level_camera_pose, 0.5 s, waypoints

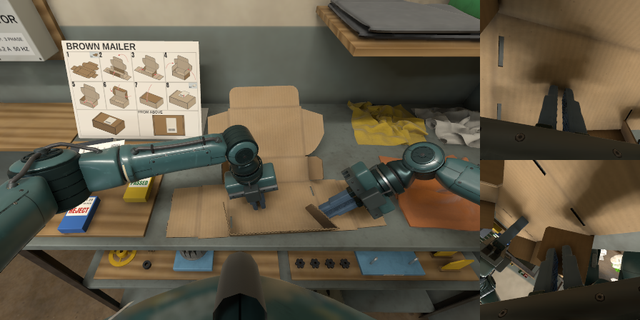R 196 454 282, -75 65 -12, 63 66 -41, 9. L 48 497 330, 24 97 1, 97 -24 6, 9. Base. Head 0 46. Camera 514, 0 72 70, 100 0 0
R549613321425565488563566459009 L512624332524597501597476506009 B500500500 E500500

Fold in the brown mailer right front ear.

R544616318426564481566566464009 L512627332524597501597476506009 E501500
